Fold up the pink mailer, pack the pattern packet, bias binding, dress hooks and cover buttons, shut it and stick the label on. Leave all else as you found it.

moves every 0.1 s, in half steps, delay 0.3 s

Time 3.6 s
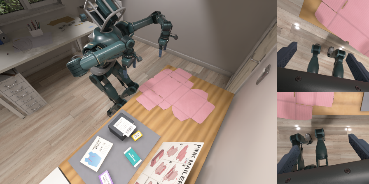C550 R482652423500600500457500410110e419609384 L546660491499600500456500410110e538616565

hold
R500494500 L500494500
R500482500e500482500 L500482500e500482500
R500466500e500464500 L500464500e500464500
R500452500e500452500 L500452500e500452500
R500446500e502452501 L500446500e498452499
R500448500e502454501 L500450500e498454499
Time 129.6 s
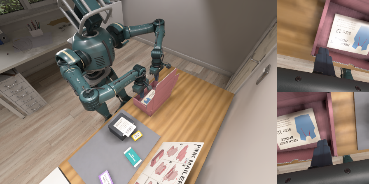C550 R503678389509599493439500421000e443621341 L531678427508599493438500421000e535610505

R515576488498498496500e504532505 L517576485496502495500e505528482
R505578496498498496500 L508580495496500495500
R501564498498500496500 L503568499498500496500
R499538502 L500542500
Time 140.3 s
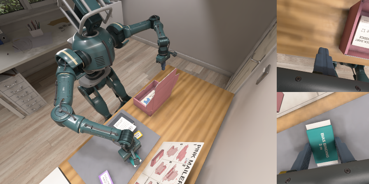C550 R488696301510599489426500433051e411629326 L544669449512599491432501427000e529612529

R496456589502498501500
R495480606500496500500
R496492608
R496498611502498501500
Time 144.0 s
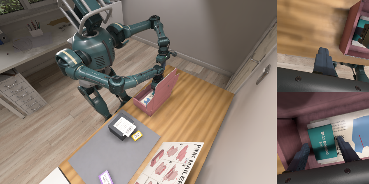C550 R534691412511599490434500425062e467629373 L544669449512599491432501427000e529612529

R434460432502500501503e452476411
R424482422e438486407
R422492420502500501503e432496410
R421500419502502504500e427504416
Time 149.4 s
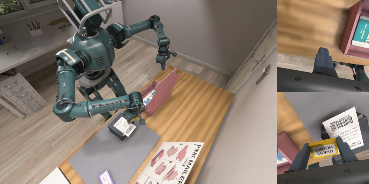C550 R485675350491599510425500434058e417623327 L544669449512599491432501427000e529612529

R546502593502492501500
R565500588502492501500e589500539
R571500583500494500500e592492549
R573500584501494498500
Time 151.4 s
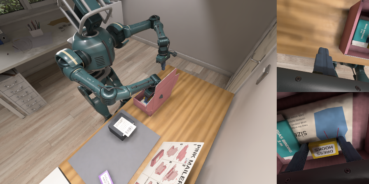C550 R515700403489599511433500426068e458636358 L544669449512599491432501427000e529612529

R500458500
R497414498
R490394489
R477406476e483446468
R459434453498502499500
R443460433497504498500
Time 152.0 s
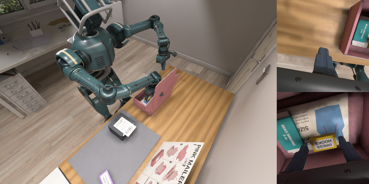C550 R515688403489599511433501426068e457629356 L544669449512599490432501427000e529612529

R433480422495506497500
R430494420495506497500
R428500419495504497500
R430502420495504497500
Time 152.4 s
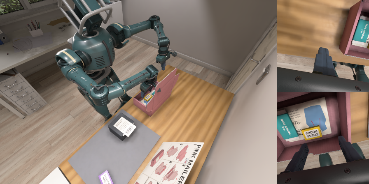C550 R506676392491599509432500427068e446623343 L544669449512599490432501427000e529612529

R428502419495506497500e410492451
R430502420495506497500
R435500416495506497500
R441500411495506497500
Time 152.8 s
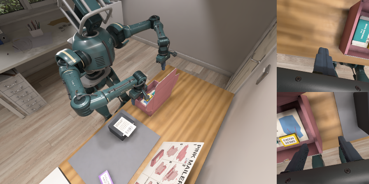C550 R491676375494600505429500429068e427623331 L544669449512599490432501427000e529612529

R447500408495506497500
R451500405495506497500
R455502406495504497500
R458502402495504497500e428492495
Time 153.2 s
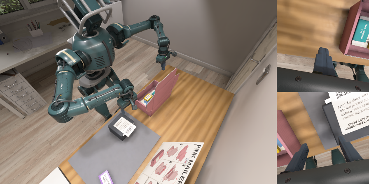C550 R477676357498600502426500433068e407623325 L544669449512599490432501427000e529612529

R460502402495506497500
R461500400493506496500
R460500402493506496500
R459500403493506496500
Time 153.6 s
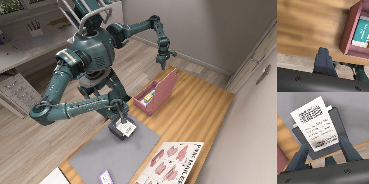C550 R468676337500600499424500435068e392622324 L544669449512599490432501427000e529612529

R459502401493506496500
R460502402496506495500
R460500402496506495500
R460500402493506496500
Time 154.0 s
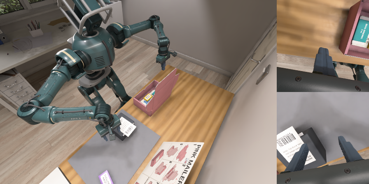C550 R459676317504600495421499439068e381622326 L544669449512599490432501427000e529612529

R459500401493506496500
R462500407493504496500
R475500442
R491500480
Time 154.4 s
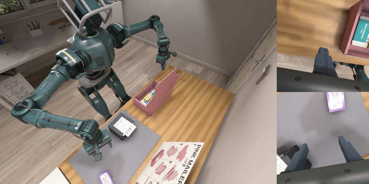C550 R451676296507599491418500442068e376623327 L544669449512599490432501427000e529612529

hold
hold
hold
hold
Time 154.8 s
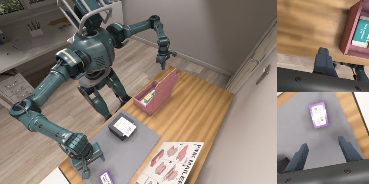C550 R446676286508599489418500443068e375623327 L544669449512599491432501427000e529612529

R520516472e531498491
R539534446e562502487
R542556444
R528572459
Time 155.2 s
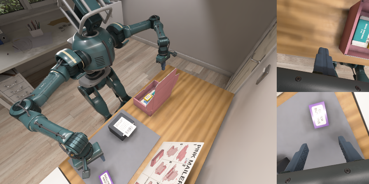C550 R447677284508599489418500443068e377623326 L544669449512599490432501427000e529612529

R515584476
R505584492
R501562498
R500534500
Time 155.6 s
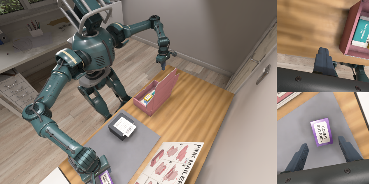C550 R454691275508599489418500443068e389627325 L544669449512599491432501427000e529611529

R502518501
R500516500
R500510500
hold
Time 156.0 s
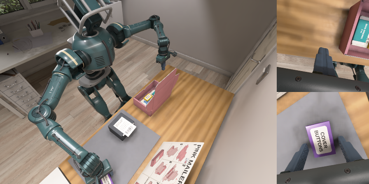C550 R454701275508599489418500443068e390630325 L544669449512599491432501427000e529611529

R500500500500500500470
hold
R500500500
hold
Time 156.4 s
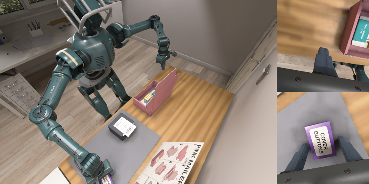C550 R454702275508599489418500443064e390631325 L544669449512599491432501427000e529611529

hold
hold
hold
hold
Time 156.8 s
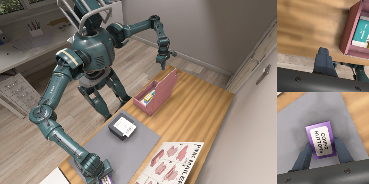C550 R454702275508599489418500443048e390631325 L544669449512599491432501427000e529611529

R500456500
R501412503
R507390516e482460498
R514402535500498500500e484464499
R527428562500496500500e486474500
R534458585500494500500
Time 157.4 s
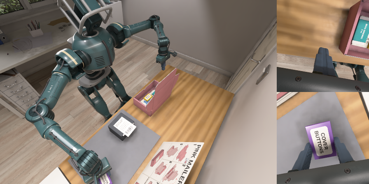C550 R455687276508599489418500443048e388626325 L544669449512599491432501427000e529612529

R540482601502492501500
R543494605502492501500
R544500603502494501500
R544500603500494500500
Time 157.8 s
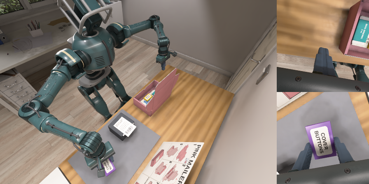C550 R461676292509599488420500440048e385622325 L544669449512599491432501427000e529611529

R542498602501494498500e528494496
R543498605503492499500
R544498603502492501500
R544500603500492500500
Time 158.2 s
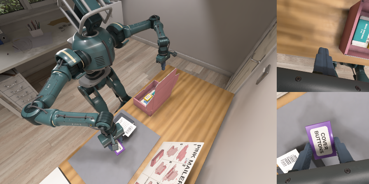C550 R470676314509599488423500436048e390622324 L544669449512599491432501427000e529612529

R543500605500494500500
R542498602500494500500e565496506
R548498601502494501500e575492509
R552498597501494498500
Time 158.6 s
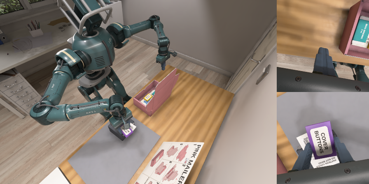C550 R479676336509599489426500432048e401623324 L544669449512599491432501427000e529612529

R559500594501492498500
R563500592500492500500
R569500589500494500500
R573500586500494500500
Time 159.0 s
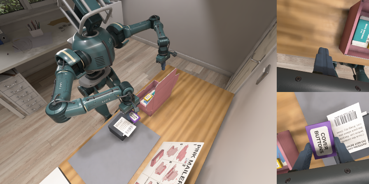C550 R490676356510599490430500429048e417622327 L544669449512599491432501427000e529612529

R574504582e587496550
R570510580501496498500
R562534570
R549562557
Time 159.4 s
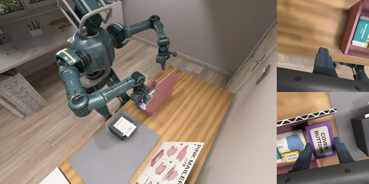C550 R505676374509599490433499426048e438622337 L544669449512599491432501427000e529612529

R529588533
R510598511
R500576500
R499542497
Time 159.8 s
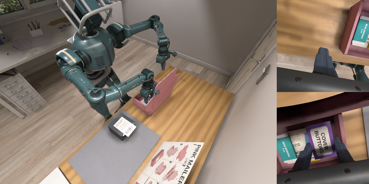C550 R516687386510599491433500425048e449628347 L544669449512599491432501427000e529612529

R501520498e500500500
R498518499500500500510e500500500
R500510500
hold
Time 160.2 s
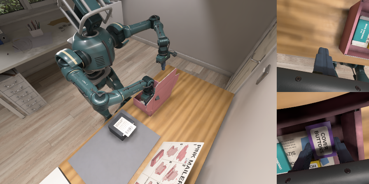C550 R516699386510599491433500426048e449634348 L544669449512599491432501427000e529612529

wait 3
R500496500 L500496500
R500486500e500486500 L500484500e500480500
R500468500e500468500 L500468500e500462500
R500454500e500456500 L498454499e500452500
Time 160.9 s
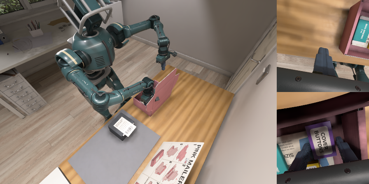C550 R516700386511599491433500426058e449634348 L544669449512599491432501427000e529612529

R500446500e500452500 L498446499e500454500
R500448500e500452500 L500448500e500454500
R500450500e500452500 L502450501e500452500
R500452500e500452500 L502452501e500452500
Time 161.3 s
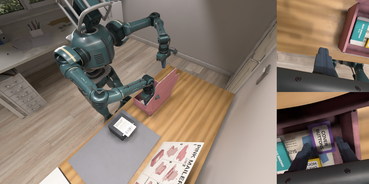C550 R516692386511599491433500426058e449626348 L544662449512599491432501427000e529603529

R500454500e500452500 L500454500e500454500
R500458500e500456500 L500460500e500456500
R500470500e501462503 L500470500e500460500
R500486500 L500486500e500474500
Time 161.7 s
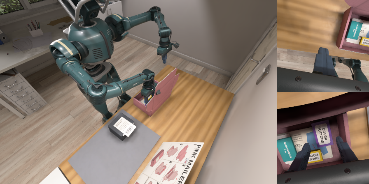C550 R516682386511599491433500426058e449615348 L544651449512599490432501427000e529593529

Le500492500
hold
hold
hold
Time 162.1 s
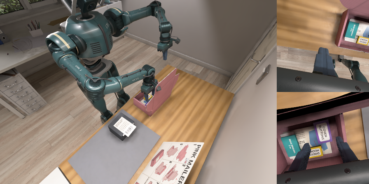C550 R516677386511599491433500426058e449611348 L544646449512599491432501427000e529587529

R472480477498496499500 L480512471498494499500
R445460456498492499493 L461526442498488499522
R434450444498490499500 L450532426498486499500
R433452446498490499484 L450532426497486501533
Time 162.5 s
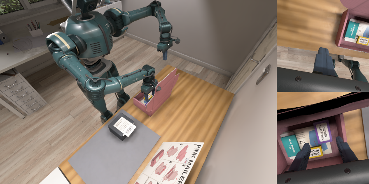C550 R516676386511599491433500425058e448610346 L544646449512599490432501426000e530588527

R431452447498490499500e424466448 L451534427496486500500
R433452448500490500494 L456530435498488499500e515498424
R433452446500490500500 L472518459498492499500e508496450
R436454448498490499500 L489506484
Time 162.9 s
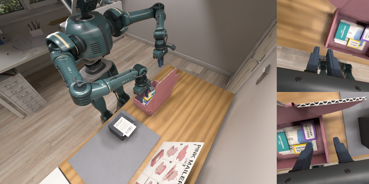C550 R502667375513599490439500421042e432604334 L534653434513599490440500420026e535589511

R458472469498492499500
L501500503
R501498498
hold
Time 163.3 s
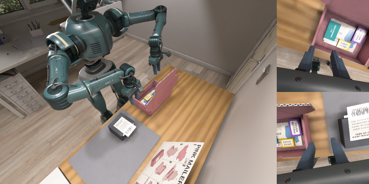C550 R488657364515598490445500417036e417599327 L528657426515598490444500417036e535588504

hold
hold
L500498500
hold
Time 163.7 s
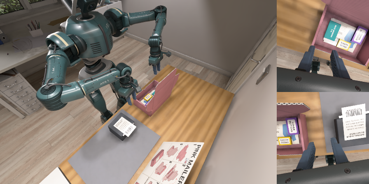C550 R488656364515598490446500416036e417599327 L529656427514598490444500417036e535588505

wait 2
B499502499
B497507496
B494514491
B491521486
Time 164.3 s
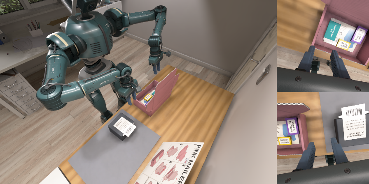C550 R488656364515598490445500416036e417599328 L529656427514598490444500417036e536588505

B489528482
B487532479
L502500501 B486534478
B486534478
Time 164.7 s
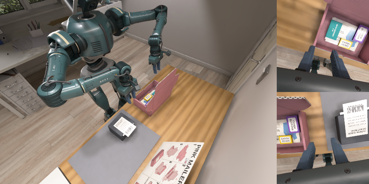C550 R486657369514598490443500418036e414599336 L529656430514598489441500419036e539588509

B487533479
B488530480
B490525483
B493519487
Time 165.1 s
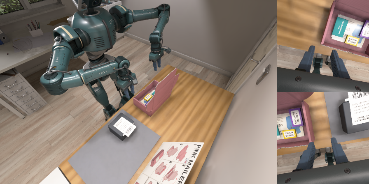C550 R484656379514598489438500422036e409599352 L530656438513598488436500423036e545588516

B496511493
hold
hold
hold
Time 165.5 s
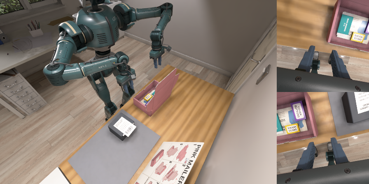C550 R483656387513598488434500424036e407599361 L532656443513598488433500426036e550588520

hold
hold
R509490496498488496503 L514496497496514500503
R517482492494478491500 L526494493491528499500
